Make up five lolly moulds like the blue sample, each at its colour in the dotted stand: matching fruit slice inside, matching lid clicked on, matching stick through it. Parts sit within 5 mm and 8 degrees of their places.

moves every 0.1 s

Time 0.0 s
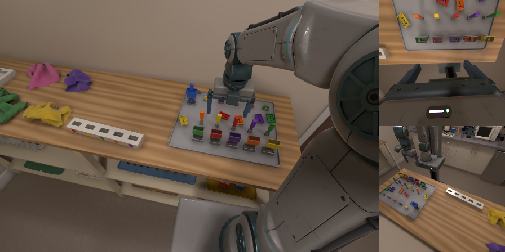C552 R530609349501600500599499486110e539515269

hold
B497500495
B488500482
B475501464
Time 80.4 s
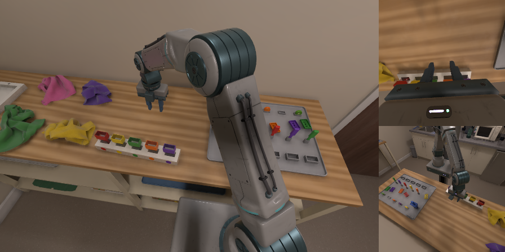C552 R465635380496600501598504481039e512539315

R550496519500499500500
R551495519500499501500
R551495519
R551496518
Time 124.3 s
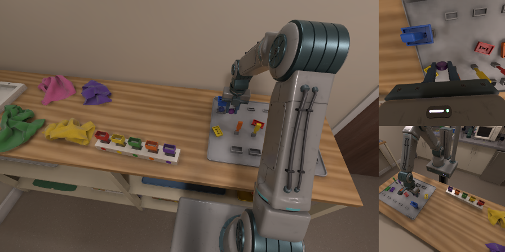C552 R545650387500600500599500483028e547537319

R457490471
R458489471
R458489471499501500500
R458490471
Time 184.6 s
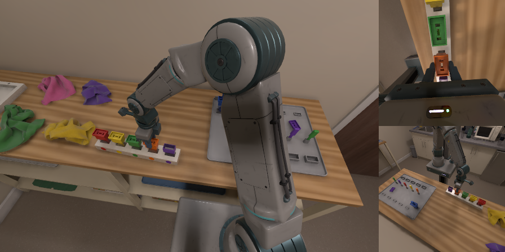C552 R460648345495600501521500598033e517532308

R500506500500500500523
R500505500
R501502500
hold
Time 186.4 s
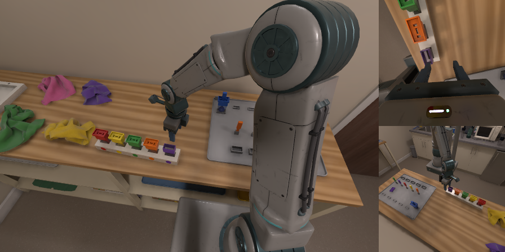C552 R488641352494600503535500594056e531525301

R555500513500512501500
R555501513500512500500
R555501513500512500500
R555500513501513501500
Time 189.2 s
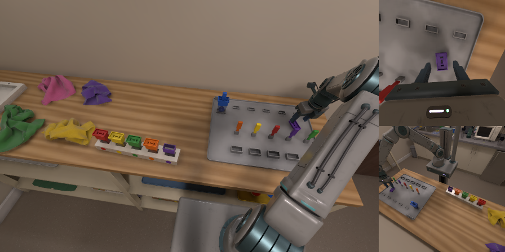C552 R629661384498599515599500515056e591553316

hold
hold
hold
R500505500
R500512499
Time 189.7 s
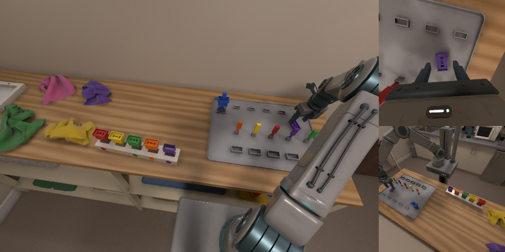C552 R629662384498599515599500514056e591554316

R500518499
R500519500
R500515500
R500510500
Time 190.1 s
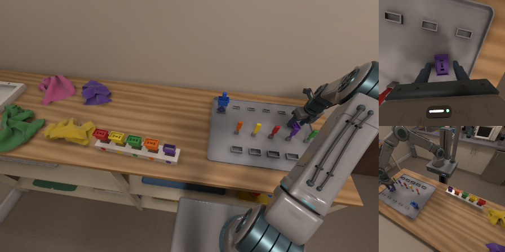C552 R629669384498599515599500515056e592558318

hold
R500501500
hold
hold
R500500500500500500460
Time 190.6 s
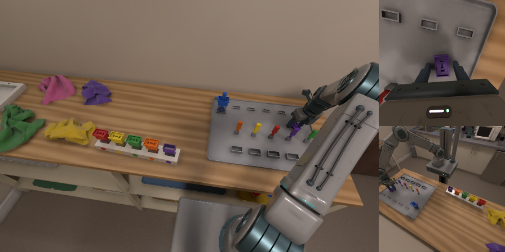C552 R629671384498599515599500515056e593558319

R500500500500500500460
R500500500500500500462
hold
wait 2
R500493500
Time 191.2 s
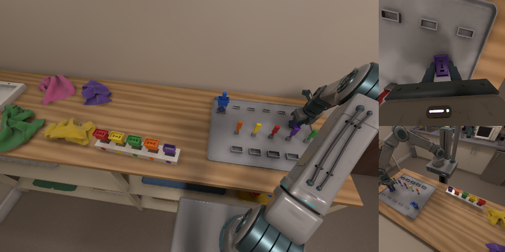C552 R629671384498599515599500515033e593558319

R499485500
R497471499500499500500
R492461498500497500500
R483456496500495500500
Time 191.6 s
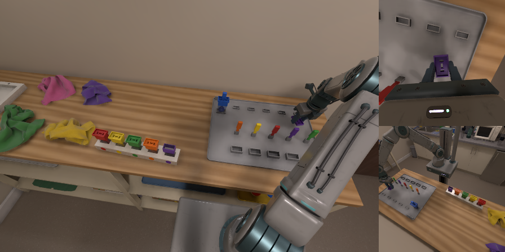C552 R628659384498599515599499516033e590551315

R473457492500492500500
R463464490499489500500
R456473488499488501500
R451482487500487501500
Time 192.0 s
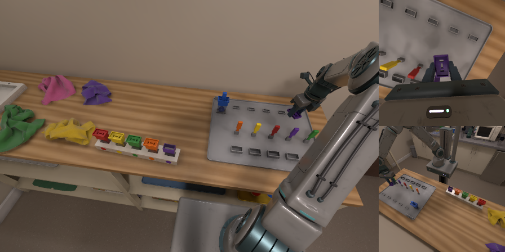C552 R613644380496599514595499531033e580538307

R448488485500487500500
R447493485500487500500
R447496485499487500500
R447497485499487501500
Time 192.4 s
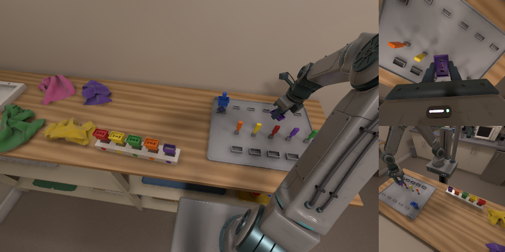C552 R590640373494599513587499549033e570529300

R448497485500488501500
R447497485500488501500
R447497485500487500500
R447497485500487500500
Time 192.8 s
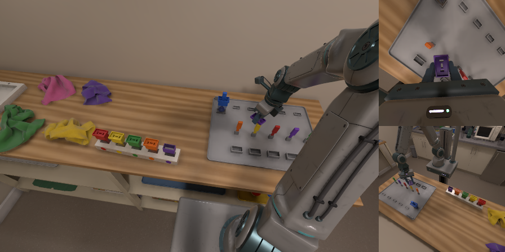C552 R567639367491599512577499564033e562524295

R448496485500488500500
R448497485499488501500
R447497485499487501500
R447497485500487500500
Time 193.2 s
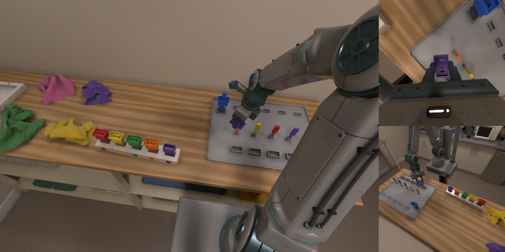C552 R544638360489599509563500578033e553521290

R447497485500487500500
R447497485500487501500
R448497485500488501500
R448497485500488500500
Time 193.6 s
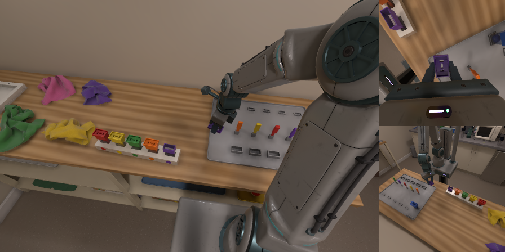C552 R522637353487599508547499588033e546519288

R447497484500487500500
R447498485500487501500
R448499485499488501500
R447500485499489500500
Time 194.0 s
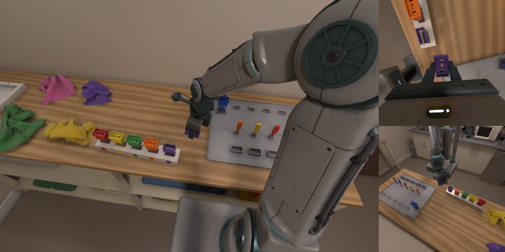C552 R499636347486599505530500595033e540519289

R448502485500490500500
R455508486500494501500
R465513489500497501500
R481516495
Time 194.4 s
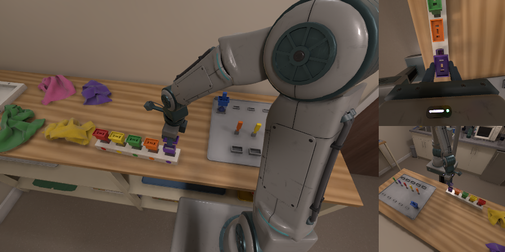C552 R479639341486599503520500598033e534522295

R494517499
R500513500
R501507500
R500503500
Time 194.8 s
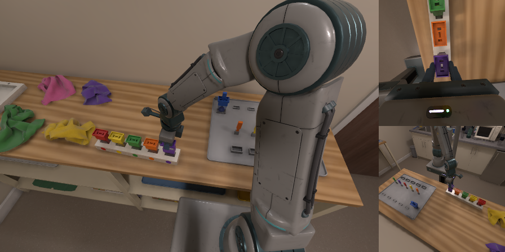C552 R478645341485599503520500598033e532524299

R500502500
hold
hold
hold
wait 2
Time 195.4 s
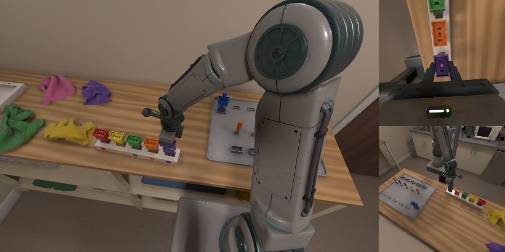C552 R478645341485599503520500598033e531524299

R501503499494500499500
R502507499487500498500
R502509501486500498500
R501508501489500498500
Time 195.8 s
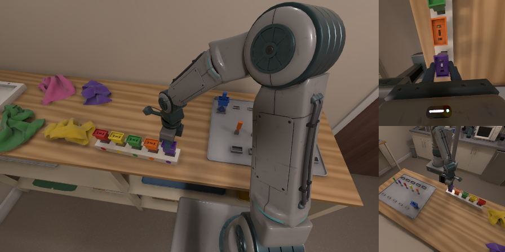C552 R478648341488599489520513597033e533528307

R499505500497500499500
R498503502505500501500
R499503501512500502500
R501503500515500502500
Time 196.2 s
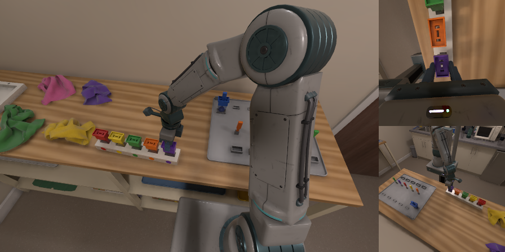C552 R478650341487599494520509598033e531528307

R501502499511500502500
hold
hold
hold
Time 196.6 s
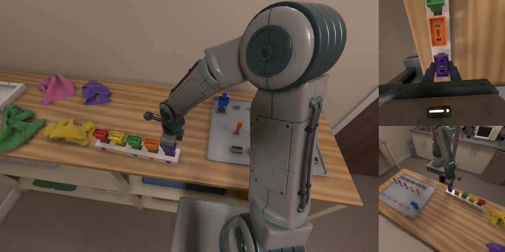C552 R478650341485599503520500598033e530526303

R500504498
R500508498
R501508499
R501508499
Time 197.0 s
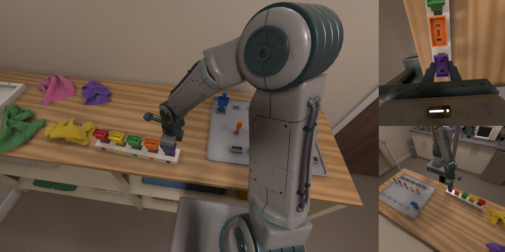C552 R478651341485599504520499598033e529526304

hold
R501507499
R501500499
R500494499
R500493499
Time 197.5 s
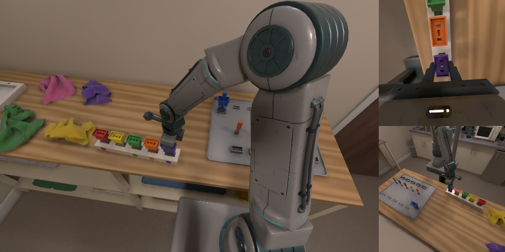C552 R478649341485599503520500598033e530526302

R500495500
R500498500
hold
hold
hold
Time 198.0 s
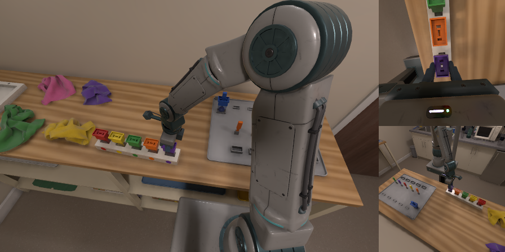C552 R478649341485599503520500598033e531525302

hold
R500503500
R500507500500500500523
hold
hold
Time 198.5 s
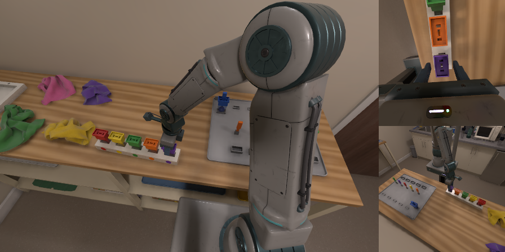C552 R478651341485599503520500598056e530526303

hold
hold
hold
R500493500
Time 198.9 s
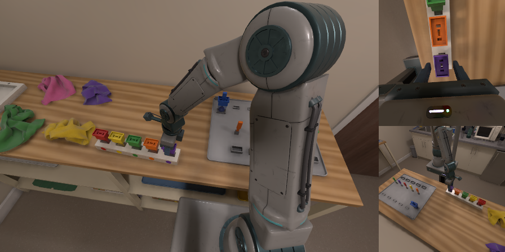C552 R478650341485599503520500598056e530526303

R503485500
R516480503
R531479507500500500476
R543483510
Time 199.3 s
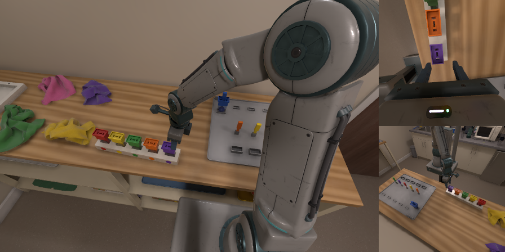C552 R487642343485599503520500598038e536522297

R549488511500499500500
R551492512
R551494511
R552495511
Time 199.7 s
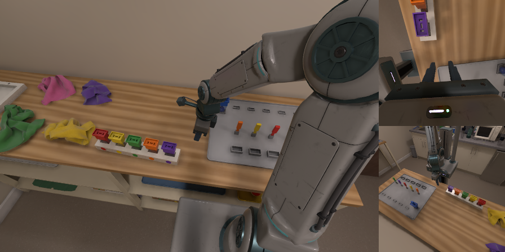C552 R509639348485599503519500598032e545520290

R552495511500499500500
R552495512
R552495512
R551495512
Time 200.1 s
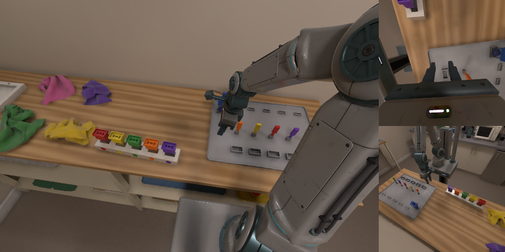C552 R532636352485599502518500598032e552520288

R551495511500499499500
R552496511
R552496511
R552495511
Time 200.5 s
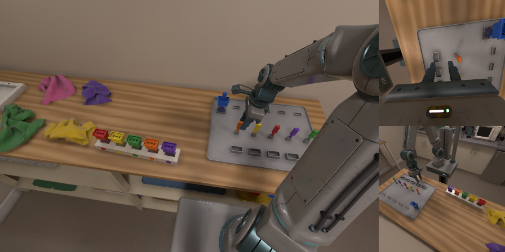C552 R554634357485599502517500599032e559521288

R551495511500499500500
R551496511
R552497511
R552498512
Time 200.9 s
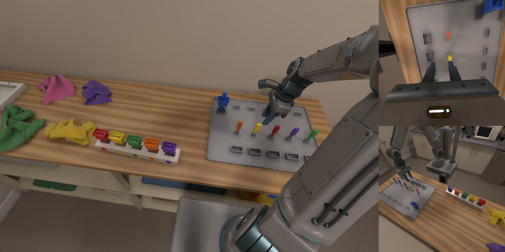C552 R576632362485599502516500599032e569524290

R550500511501499499500
R544506510
R536512508
R521518505
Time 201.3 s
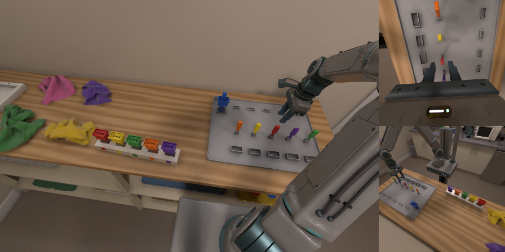C552 R594636366485599502515500599032e578530294

R507520501
R500514499
R499508500
hold
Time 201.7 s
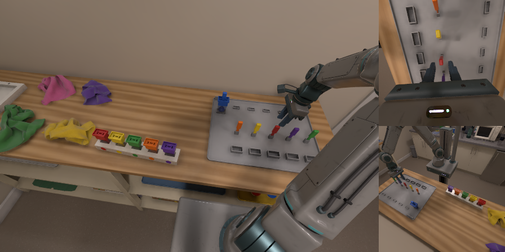C552 R595641366485599503515500599032e581533297

hold
hold
R499508499
R499516498
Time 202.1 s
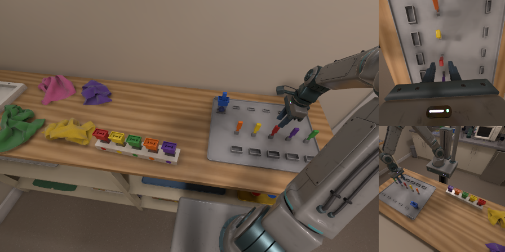C552 R594644366486599503515499599032e582533297

R499524498
R499526499500499500500
R499522500
R500513500
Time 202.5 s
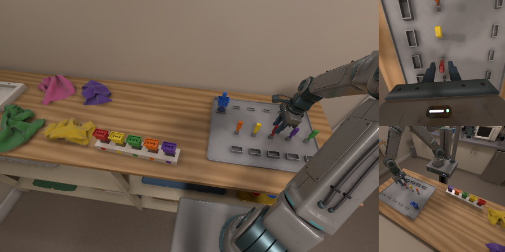C552 R594653366485599502514500599032e585537301

R501506499
hold
R500500500
R500499500500500500468
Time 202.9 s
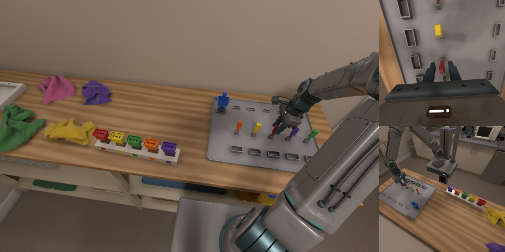C552 R594654366485599502514500599032e585538302

hold
R500500500
hold
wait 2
R500495499
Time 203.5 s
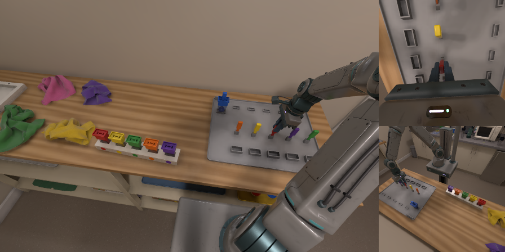C552 R594654366486599503514499599011e585538302

R500489499
R500480499
R499472499
R495460499
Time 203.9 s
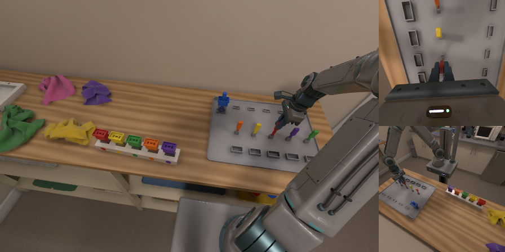C552 R594646365486599503514499599011e583534298

R489451500
R478451500
R466458499499501501500
R456469499
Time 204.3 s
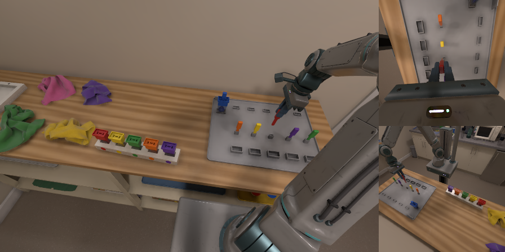C552 R585626365486599502515500599011e572526291

R449478499
R445487498
R444493497500501500500
R443497497
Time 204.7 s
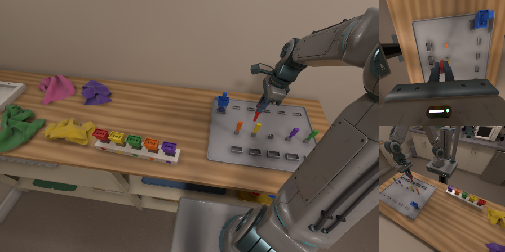C552 R562620364486599502516500599011e561521287

R443498497
R443499498500500501500
R444499498500501501500
R443499497
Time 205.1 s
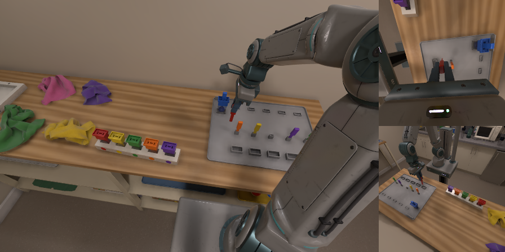C552 R537619363485599502517500599011e553519286

R443498497
R443499498499500501500
R443499498499501501500e492502512
R443499498
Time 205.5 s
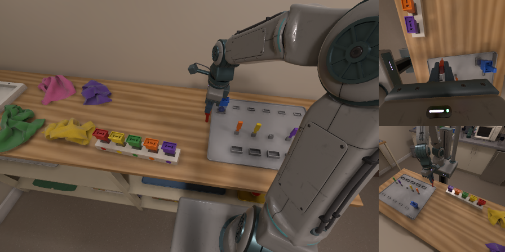C552 R512619362485599502518501598011e548519289

R443499497
R443500497
R444500497500501500500
R444499498
